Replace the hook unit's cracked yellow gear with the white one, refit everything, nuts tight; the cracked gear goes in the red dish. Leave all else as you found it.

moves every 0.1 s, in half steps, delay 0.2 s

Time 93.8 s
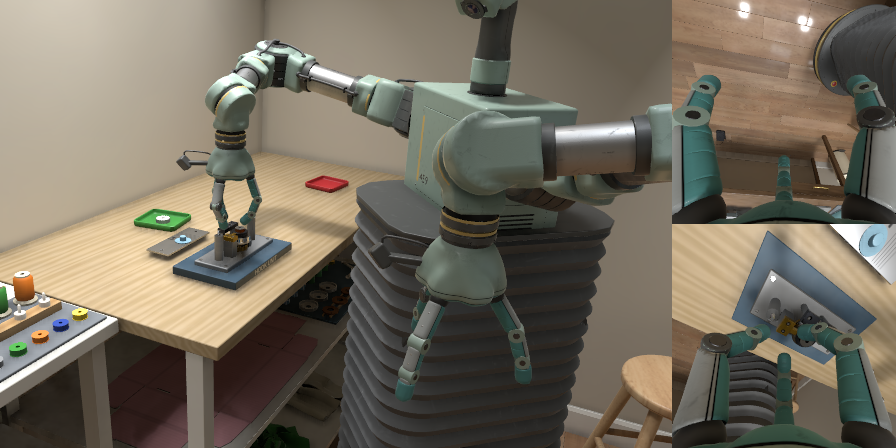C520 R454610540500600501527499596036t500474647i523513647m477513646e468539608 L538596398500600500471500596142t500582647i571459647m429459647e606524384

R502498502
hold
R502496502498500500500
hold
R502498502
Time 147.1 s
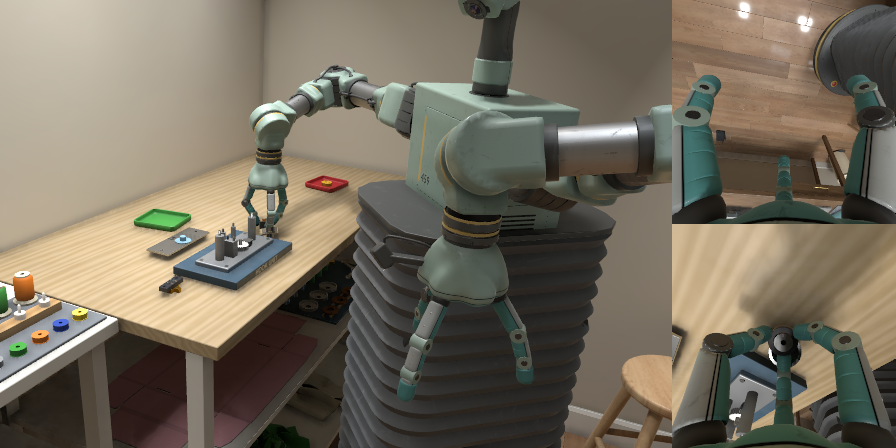C520 R467631593500600499597500475028t500476646i521508644m483510643e506556650 L538596398500600500471500596142t500582647i571459647m429459647e606524384

hold
R500500502500500500500
hold
hold
hold
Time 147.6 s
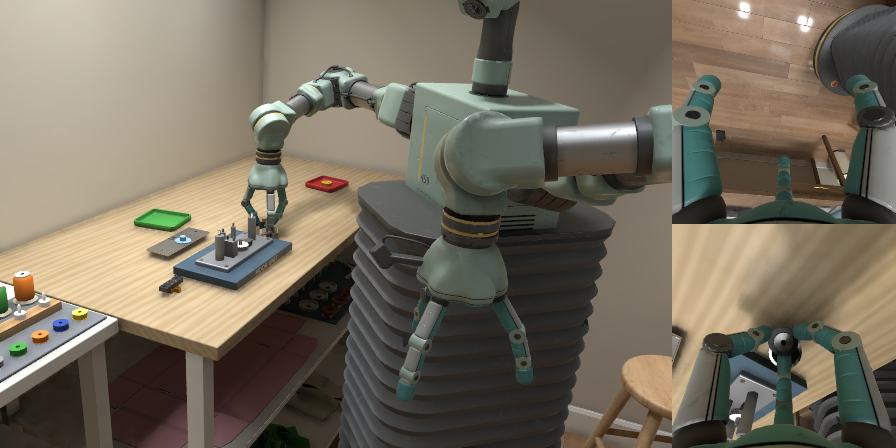C520 R467631593500600499597500475028t500476646i521508644m483510642e506557650 L538596398500600500471500596142t500582647i571459647m429459647e606524384

hold
R502498500500500500500
hold
hold
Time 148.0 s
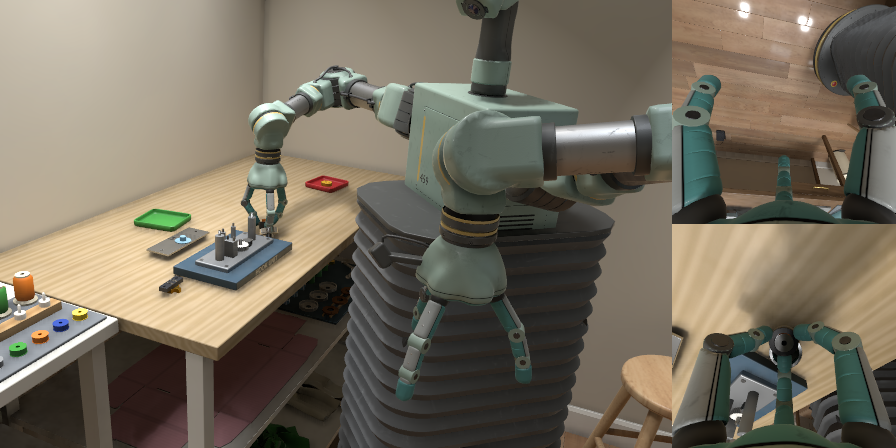C520 R467631594500600498597500475028t500477646i521509645m482511643e506557650 L538596398500600500471500596142t500582647i571459647m429459647e606524384

hold
R502498500
hold
Ri489495496m510494497
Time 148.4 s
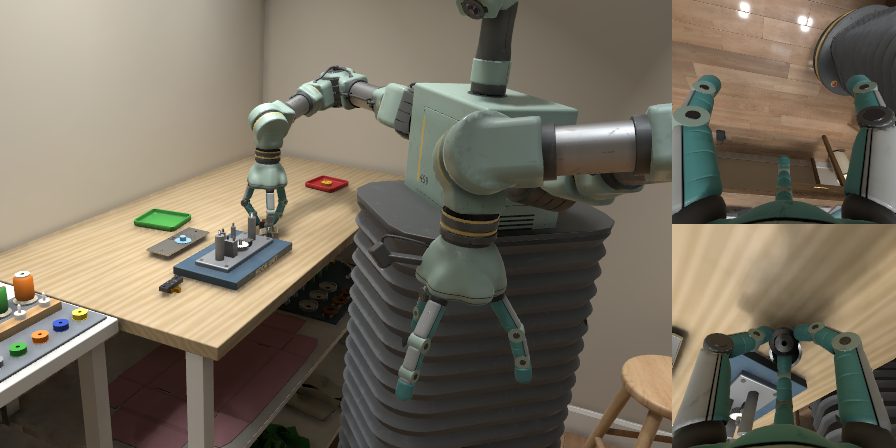C520 R467631594500600498597499475028t500477646i521509645m482511643e507557650 L538595398500600500471500596142t500582647i571459647m429459647e606524384

hold
Rt500507497i490495496m509495497
Rt500503499i495498499m504498499
Rt500499500i500501500m500500499
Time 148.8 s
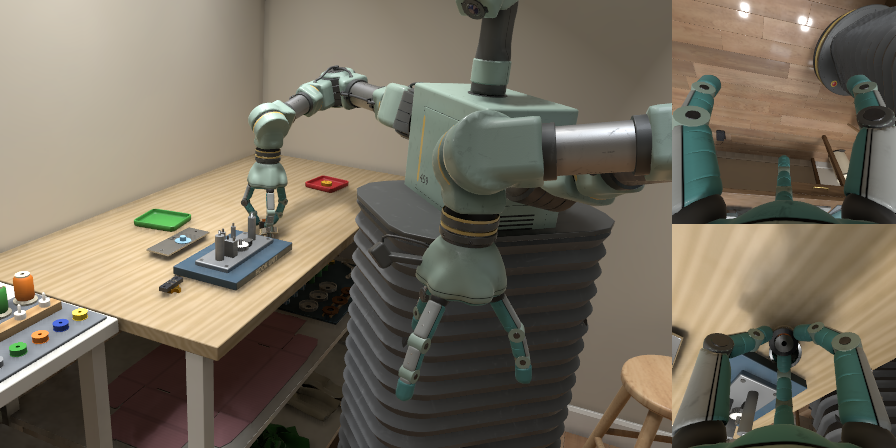C520 R467631594500600498597499475028t500477646i521509645m482511644e507557650 L538596398500600500471500596142t500582647i571459647m429459647e606524384

Rt500498500i501501500m498501500
Rt500497500i502502500m497502500
Rt500497500i503502500m496502501
Rt500492500i507506500m491505501
